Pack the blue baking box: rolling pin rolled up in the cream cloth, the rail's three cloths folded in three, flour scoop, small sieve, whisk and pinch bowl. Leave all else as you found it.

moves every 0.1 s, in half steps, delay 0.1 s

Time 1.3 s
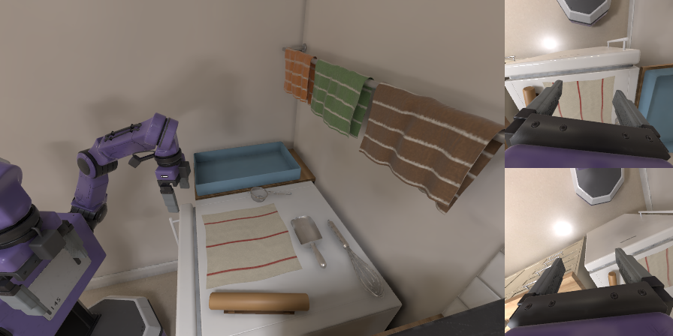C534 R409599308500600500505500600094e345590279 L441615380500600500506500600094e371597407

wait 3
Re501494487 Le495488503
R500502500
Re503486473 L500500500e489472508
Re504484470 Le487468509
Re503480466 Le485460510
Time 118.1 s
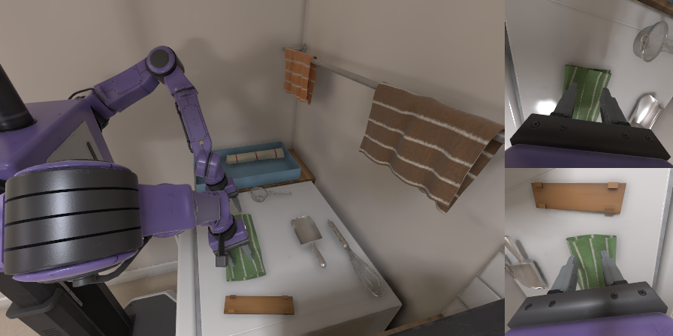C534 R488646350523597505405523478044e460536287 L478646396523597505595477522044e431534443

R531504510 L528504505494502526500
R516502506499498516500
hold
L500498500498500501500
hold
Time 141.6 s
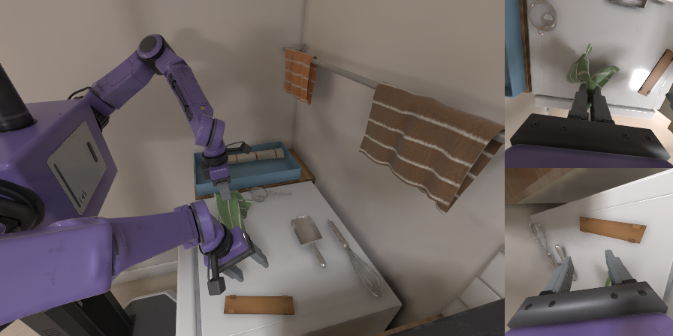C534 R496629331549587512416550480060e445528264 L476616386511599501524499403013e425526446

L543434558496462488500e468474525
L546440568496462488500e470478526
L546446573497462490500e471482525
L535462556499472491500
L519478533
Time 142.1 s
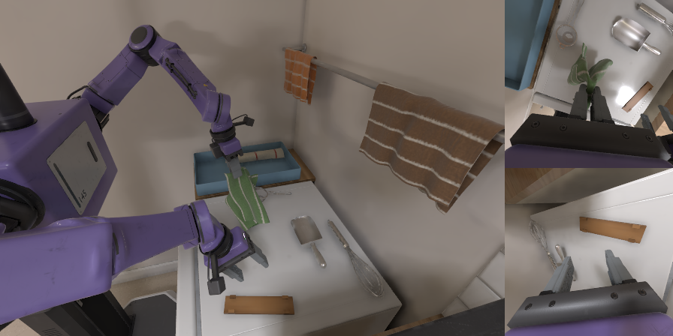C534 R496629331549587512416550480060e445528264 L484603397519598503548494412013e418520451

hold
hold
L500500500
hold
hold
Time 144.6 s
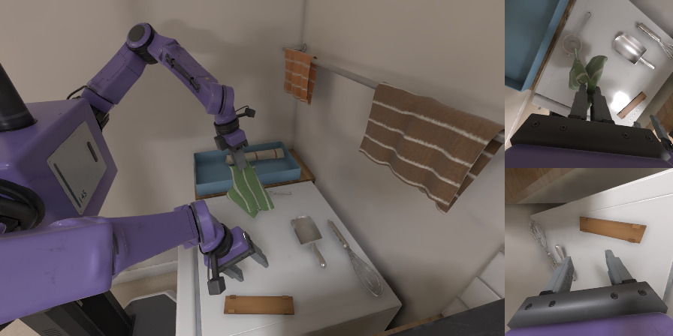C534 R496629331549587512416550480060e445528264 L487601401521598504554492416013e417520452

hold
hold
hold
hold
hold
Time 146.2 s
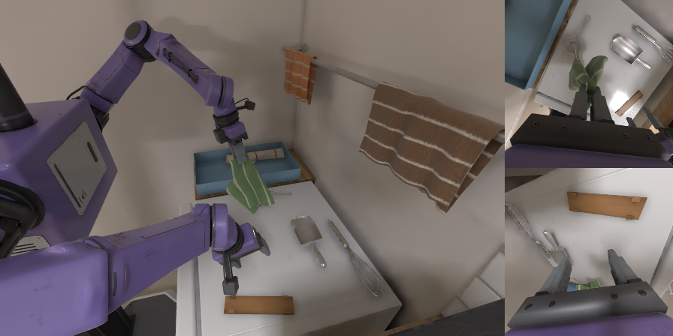C534 R496627340531589535409538484069e445533259 L487595401521598504554492416013e415518452

R499486547537490528500 L500468500
R500484544537488528505 L500468500
R500484544537488528500 L500468500
R500482544538488527500 L500470500
R498482546538490527500 L500470500
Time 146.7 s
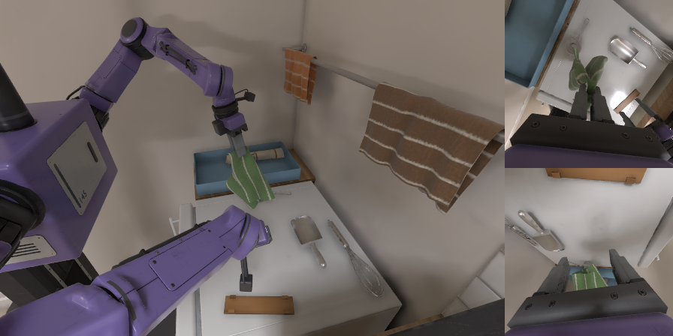C534 R496624349511581557404523485074e447545255 L487588401521598504554492416013e413516452

R498482543537490528504 L500468500
R498482543537490528500 L500468500
R498480543537490528500 L500468500
R500480544537490528500 L497468500
R500480542536490526500 L498470501
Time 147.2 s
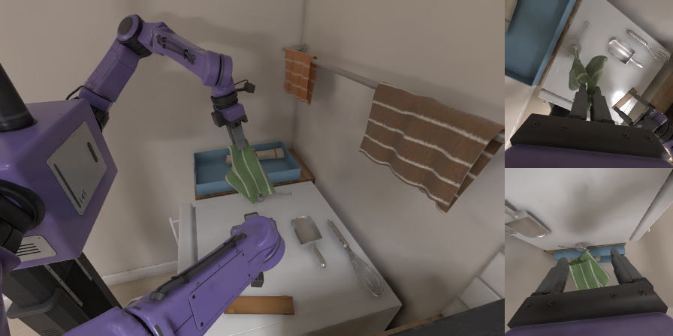C534 R496621358492565575402509482078e450556255 L487582401521598504554492416013e411514451

R501486529527492518500 L500478500
R500492517517496510503 L500488500
hold
hold
R500498500500500500500
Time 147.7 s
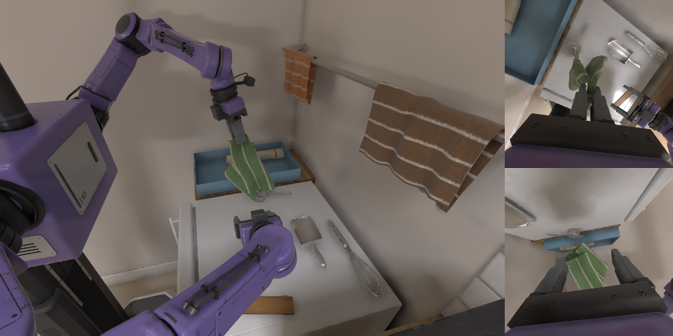C534 R496618364481550585402500478081e453563258 L487578401521598504554492416013e410513451

hold
R500500500
hold
hold
hold
hold
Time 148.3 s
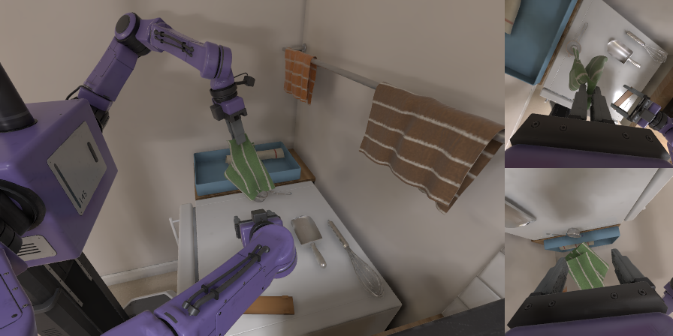C534 R496618364481550585402500478081e453563258 L487578401521598504554492416013e410513451

hold
Le491484484
Le484470467
Le477460453
Le479464456
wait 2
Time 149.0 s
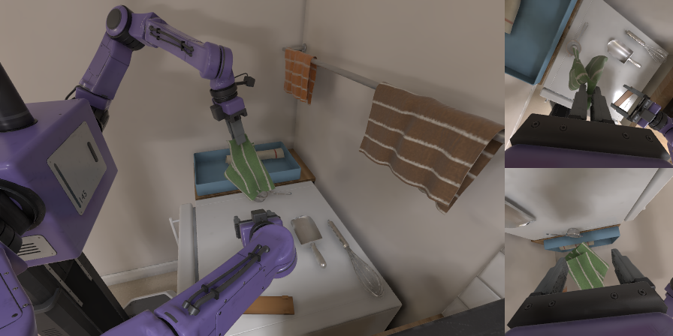C534 R496618364481550585402500478081e453563258 L487579401520598504554492416013e408508445

hold
hold
hold
hold
hold
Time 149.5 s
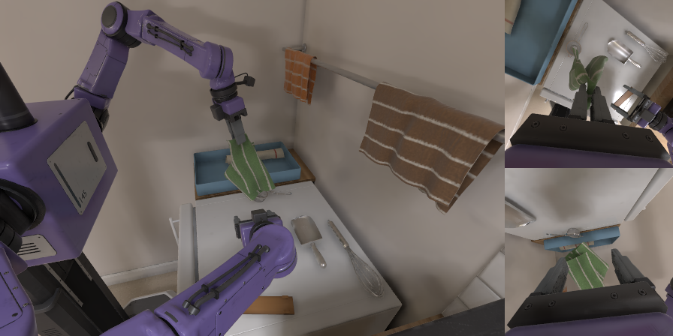C534 R496618364481550585402500478081e453563258 L487578401521598504554492416013e407507443

L498500521498488501500
L497500541495476503500
L496500557493466505500
L498500563493462507500
L499500564493460507500
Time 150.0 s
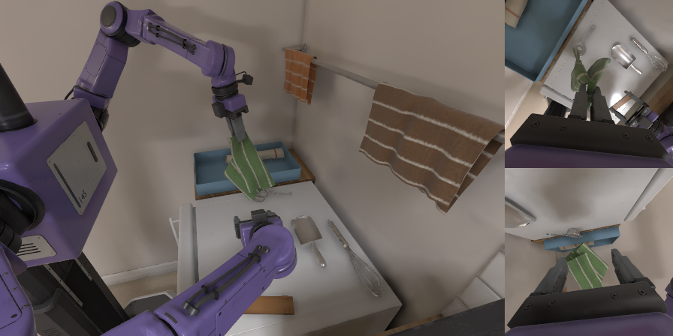C534 R496618364481550585402500478081e453563258 L487579407518598504564491423013e405507445

L500500566493460507500
L502502565493460507500
L502502565493460505500
L503502567493460505500
L503502567495460506500
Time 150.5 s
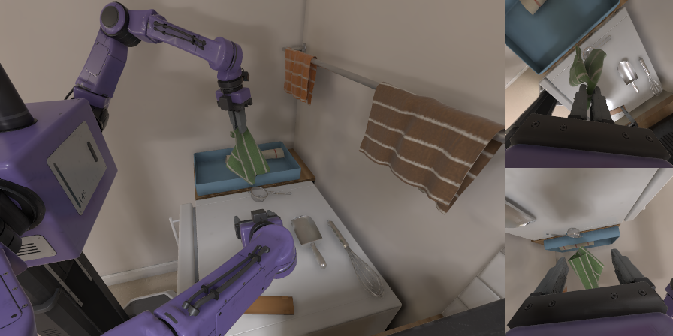C534 R496618364481550585402500478081e453563258 L487579420513599503583491444012e404507448

L506502567495460506500
L510504569495458506500
L512508575495456506500
L515510580497454507500
L516514582497454507500
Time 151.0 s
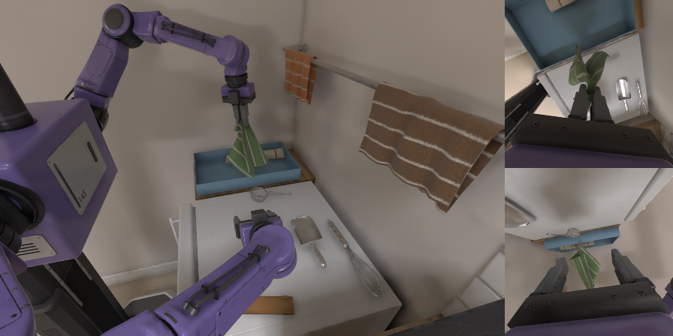C534 R496618364481550585402500478081e453563258 L488580434508600502595493471008e404508451

L517516579497456507497
L518520573497456507500
L517520566497456507497
L516522557497454507500
L514522547496456505500
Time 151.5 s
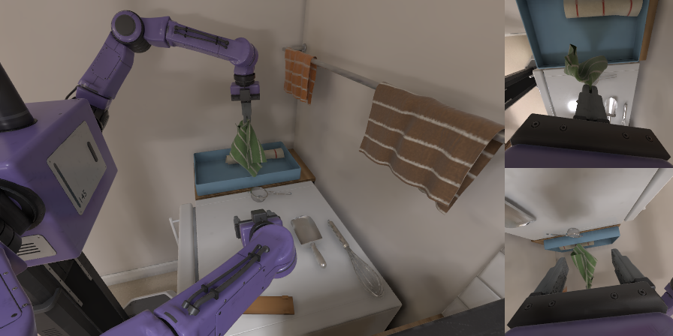C534 R496618364481550585402500478081e453563258 L492583448502600501600498501003e408512452

L510526535498468504505
L508530526498480501500
L508534519500490500500
L506538515500492500500
L505544511
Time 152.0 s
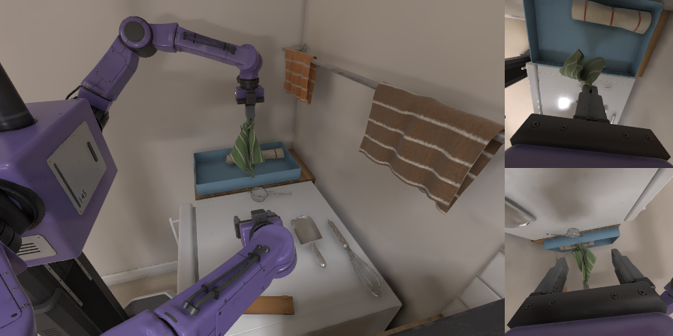C534 R496618364481550585402500478081e453563258 L494589455500600500598500520003e412515452

L504544509500496500500
L501534504
L501518502
hold
hold
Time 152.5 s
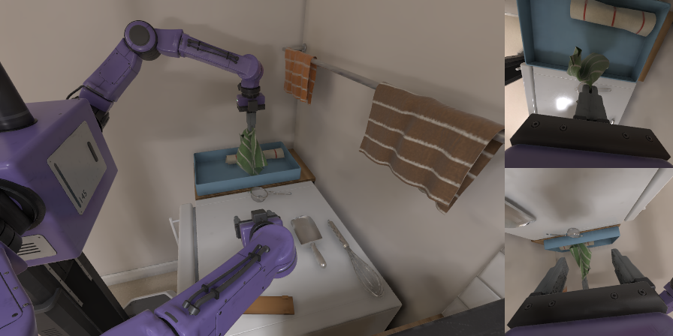C534 R496618364481550585402500478081e453563258 L495596456500600500598500522003e414518453

hold
hold
hold
hold
hold
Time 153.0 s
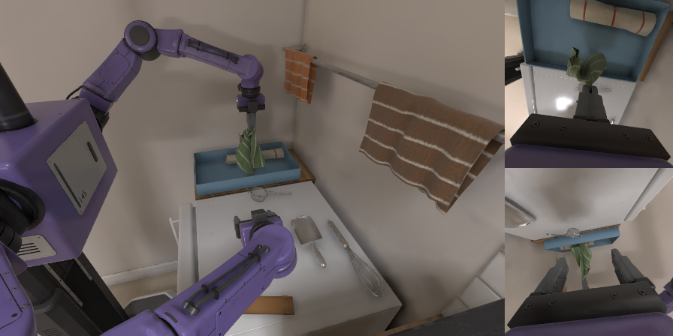C534 R496618364481550585402500478081e453563258 L495596456500600500598500522003e414518453

hold
hold
hold
hold
hold
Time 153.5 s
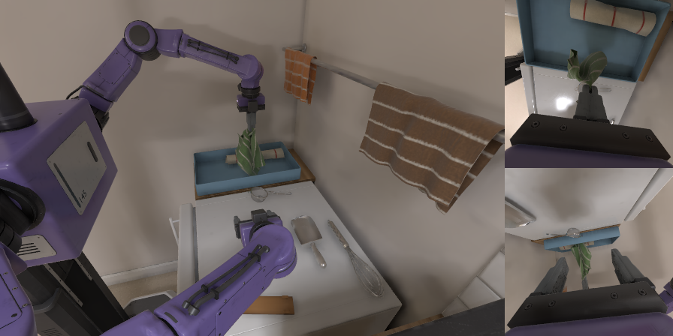C534 R496618364481550585402500478081e453563258 L495596456500600500598500522003e414518453

hold
hold
hold
hold
hold
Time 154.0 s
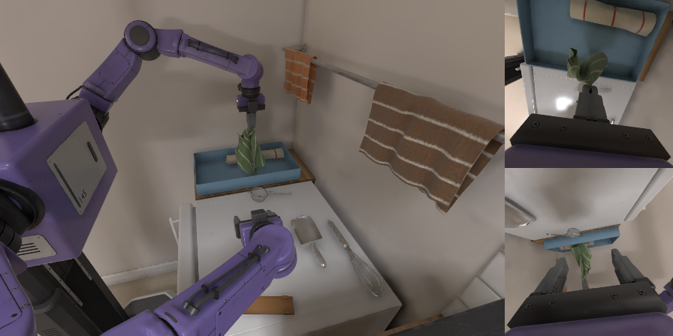C534 R496618364481550585402500478081e453563258 L495596456500600500598500522003e414518453

hold
hold
hold
hold
hold
hold
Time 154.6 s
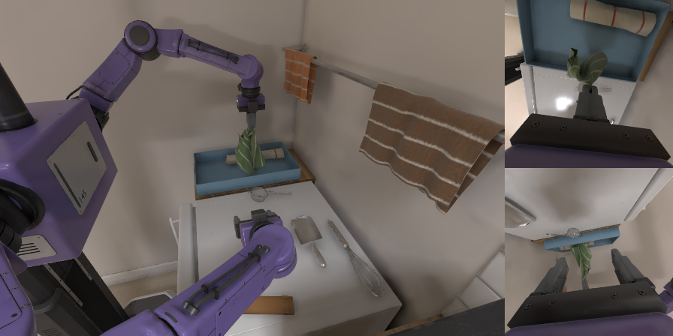C534 R496618364481550585402500478081e453563258 L495596456500600500598500522003e414518453

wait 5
L500476500500498500490
L499450498
L498430497
L497422495
L497424495
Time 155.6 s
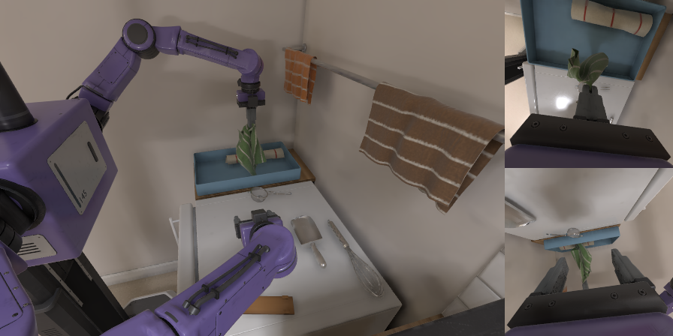C534 R496618364481550585402500478081e453563258 L495590456500600500597500522003e413516452

L497426495
L495428493
L494430492
L494428487
L492426479
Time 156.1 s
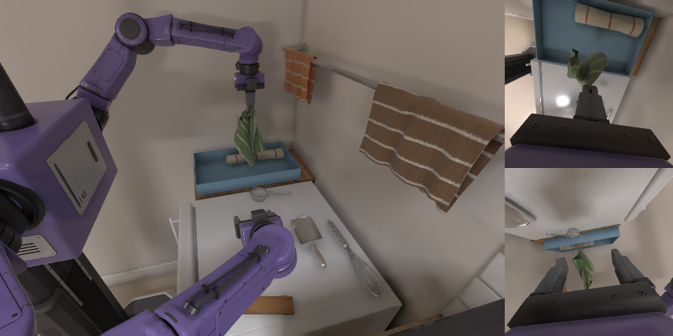C534 R496618364481550585402500478081e453563258 L494575455500600500597500522003e411513450

L491424470
L489428461
L486440453
L486452449
L486472446
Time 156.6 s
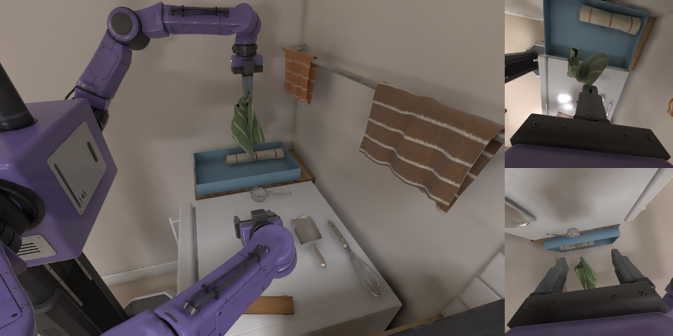C534 R496618364481550585402500478081e453563258 L492561449500600500597500522003e408509446

L487484443
L487496440
L488498435
L488500430
L488500428
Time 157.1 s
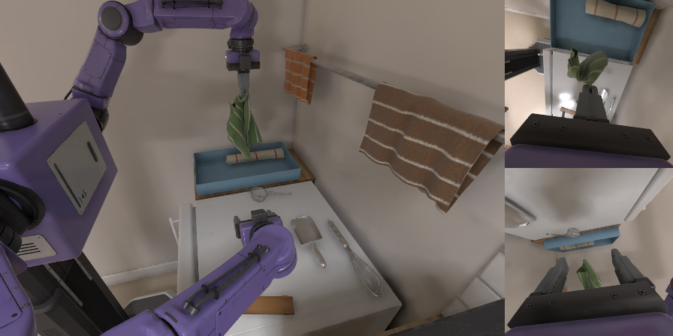C534 R496618364481550585402500478081e453563258 L490557438500600500597500522003e406506441

L487500423e494490477
L488502418e496492473
L490502414
L490502409
L489502405
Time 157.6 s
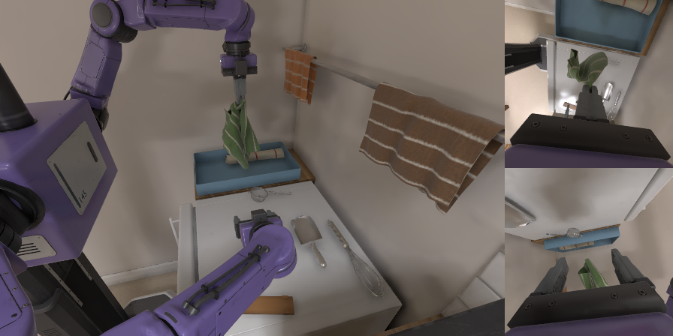C534 R496618364481550585402500478081e453563258 L488558422500600500597500522003e405503436

L487502406
L490502431
hold
hold
hold
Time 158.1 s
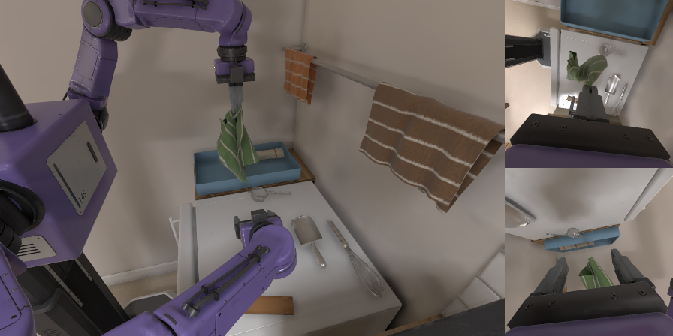C534 R496618363481550585402500478081e453563258 L486558406500600500597500522003e405502429

L500500500
hold
hold
hold
hold
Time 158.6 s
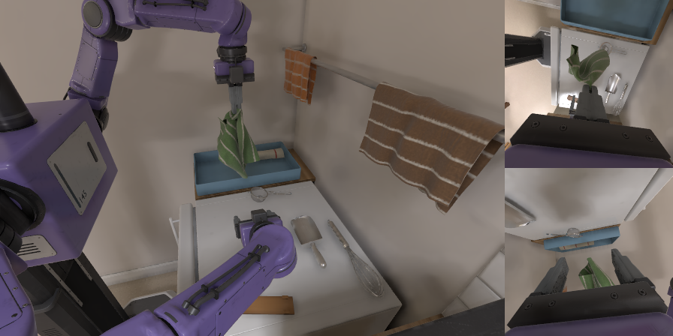C534 R496618364481550585402500478081e453563258 L486558406500600500597500522003e405502428

hold
hold
hold
hold
hold
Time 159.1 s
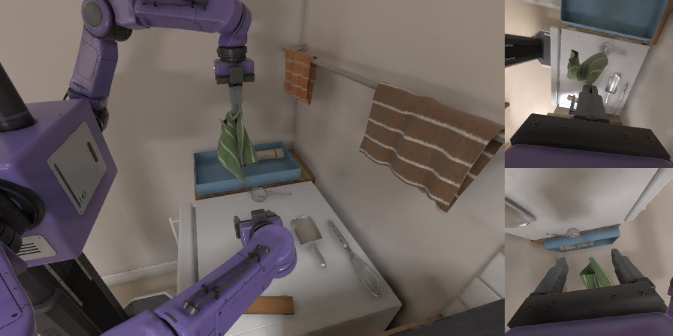C534 R496618364481550585402500478081e453563258 L486558406500600500597500522003e405502428

hold
hold
hold
hold
hold
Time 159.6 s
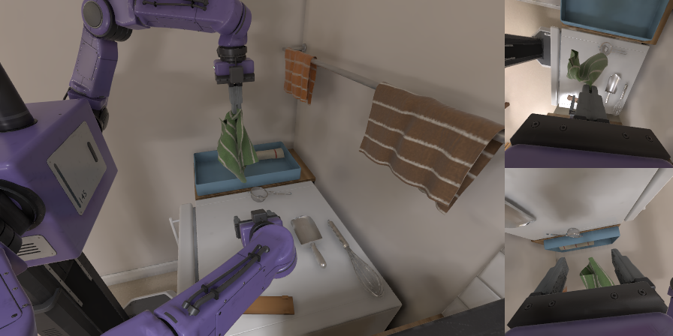C534 R496618364481550585402500478081e453563258 L486558406500600500597500522003e405502428

hold
hold
hold
hold
hold
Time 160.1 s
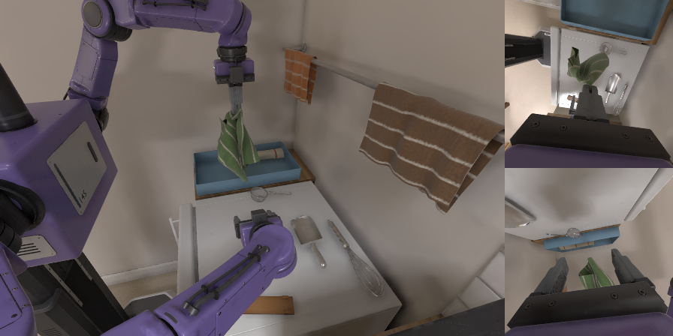C534 R496618364481550585402500478081e453563258 L486558406500600500597500522003e405502428

hold
hold
hold
hold
hold
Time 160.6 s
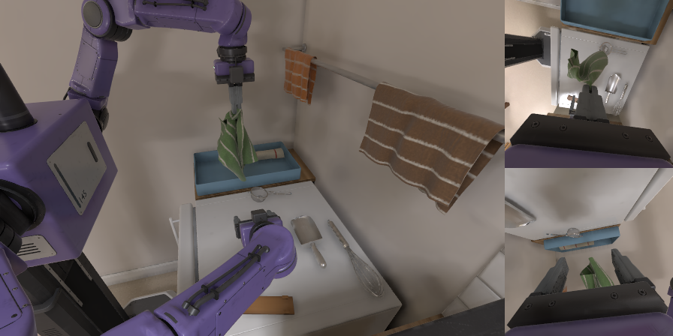C534 R496618364481550585402500478081e453563258 L486558406500600500597500522003e405502428

hold
hold
hold
hold
hold
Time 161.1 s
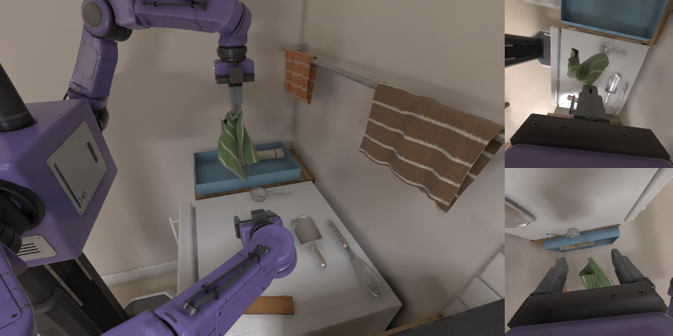C534 R496618364481550585402500478081e453563258 L486558406500600500597500522003e405502428

hold
hold
hold
hold
hold
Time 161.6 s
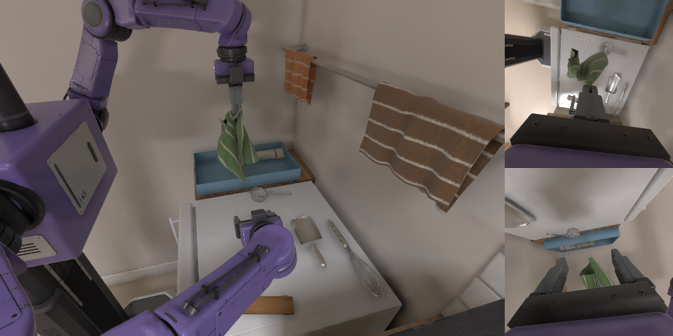C534 R496618364481550585402500478081e453563258 L486558406500600500597500522003e405502428

hold
hold
hold
hold
R495494465489500495495 L496516483500506500500
R489490429478502493491 L490532465500510500500
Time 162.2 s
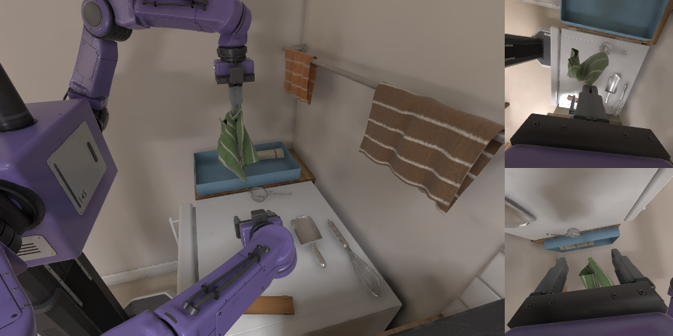C534 R496618363481550584402500478079e453563258 L486558406500600500597500522003e405502428

R487486402470502489500 L487544450500514500500
R484486391468502489495 L486548442500514500500
R484486391466502487500 L487548440499516498500
R486488397465502488496e444486452 L487550440499516498500
R488490403465500488500e448492458 L490552441500516500500
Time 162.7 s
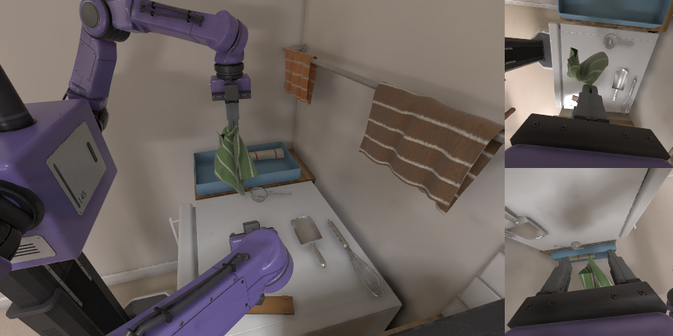C534 R493616344487567573402503479063e444556249 L483567396500600500599500513003e406502426

R490492409465500488496 L493552441500516500500
R492492415465500488500 L495550435500516500500
R493494424465502488496 L498548431500516500500
R495496435465502488500 L499548422500516500500
R495496445465502488495 L501548418498516501500
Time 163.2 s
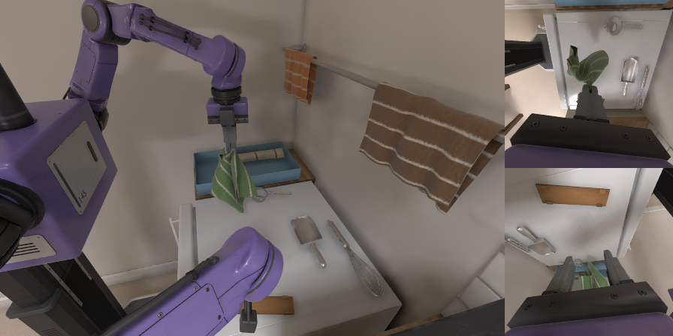C534 R491614328494583556402507479055e434555241 L482577383500600501600500502003e409504421

R497498458465502488500 L503548414497516500500
R500500468465502488500 L504546416499516498500
R501502480471502491500 L503548422499516498500
R502502489478500493500 L502548430500516500500e534538476
R501502494482500496500 L504550446500518500500
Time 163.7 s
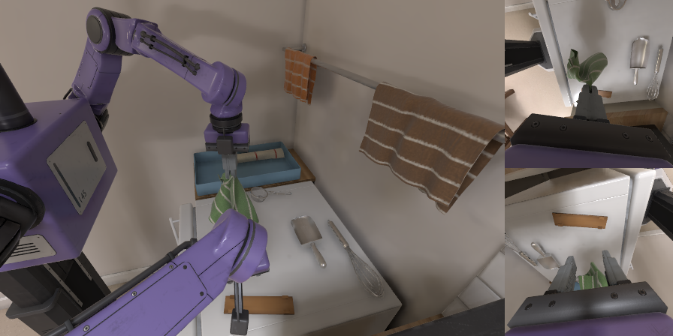C534 R491614320501593536403509479050e432553240 L483587367500600500600500491003e414509412

R500504497485500496500 L502550462500516500500
R500506497486502498500 L501552484499512498500
R500506497488502496500 L496554501
R500508497488500496500 L494556516
R499508498488500496500 L492556527
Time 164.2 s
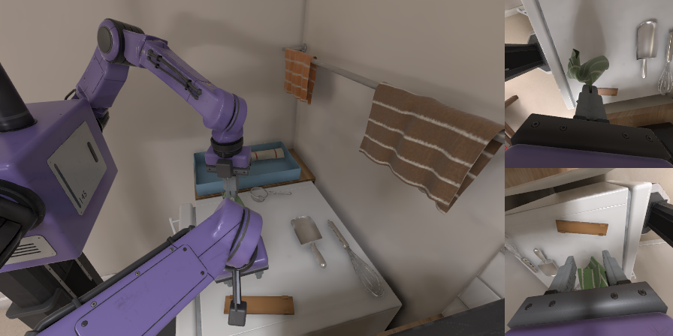C534 R491615319503596527403509478050e434551242 L483597361500600500598500483003e419515409

R499508498489500498500 L491558533
R500508497489502498500 L492558537
R500510500489502498500 L492558540
R501510502 L490558541
R499512506493500497500 L488558545
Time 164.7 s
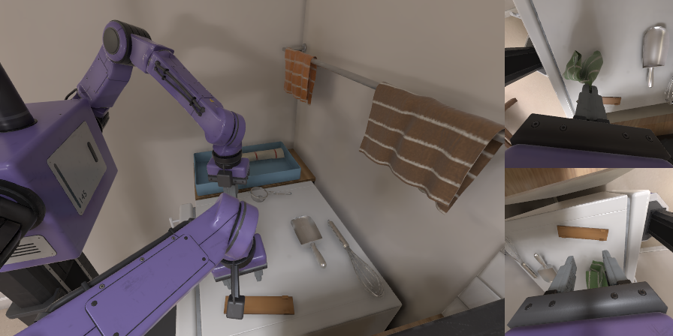C534 R491617319505598519403509478050e436549244 L482609368500600500598500482003e421516412

R500512510494500499500 L487558548
R499514513494500499500 L487558548
R500514517494500499500 L489558547
R501516522494500499500 L489558547
R502516523 L489558547
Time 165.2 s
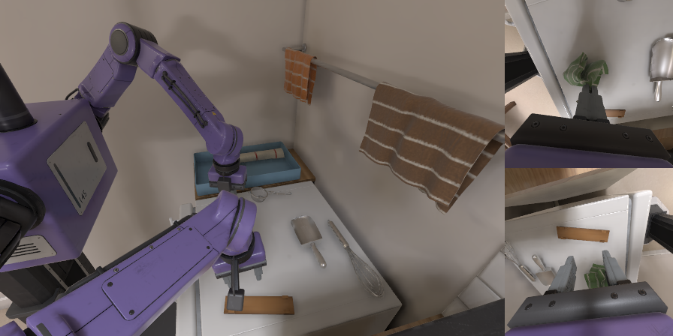C534 R491620321506599515403509478050e439547247 L479620377500600500598500482003e423517416

R501516526494500499500 L491558546
R500518527 L492558547
R499518530494500499500 L491558546
R501518529496502498500 L491554546
R501512522 L494538533
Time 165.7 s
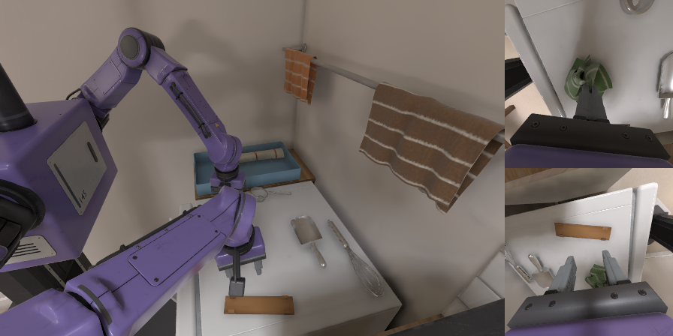C534 R491623326506599512403509478050e444545252 L478632386500600500598500482003e425520420

hold
hold
L498502501
hold
hold
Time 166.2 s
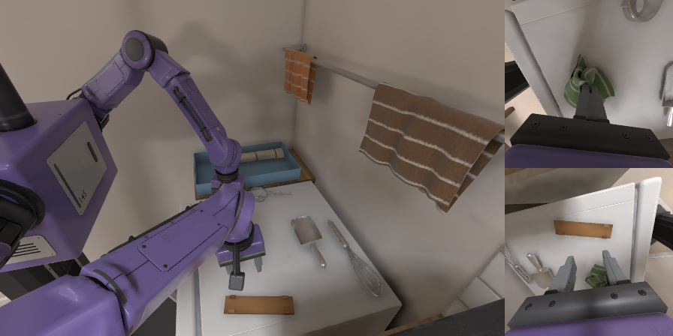C534 R491624328507599511403509478050e446544254 L477636390500600500598500482003e427522422

hold
R503492505507500503500 L507462507500486500500
R506482508516500506503 L514424512500474500500
R506474513523502508500 L519394516500462500500
R506472515526502509500 L518388519498458501500
